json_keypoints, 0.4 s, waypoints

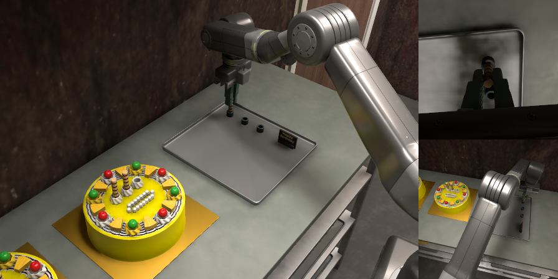R 693 -354 60, 0 0 -100, -14 -99 0, 12. Base. Camera 206 617 813, 38 -67 -64, -85 -52 3
{"arm": {"points": [693.5, -354.0, 180.4, 695.8, -338.0, 60.4, 691.2, -369.4, 60.3]}, "base": [0.0, 0.0, 0.000]}

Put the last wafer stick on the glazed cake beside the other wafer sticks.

{"arm": {"points": [693.4, -351.5, 200.2, 695.7, -335.6, 80.3, 691.1, -366.8, 80.2]}}
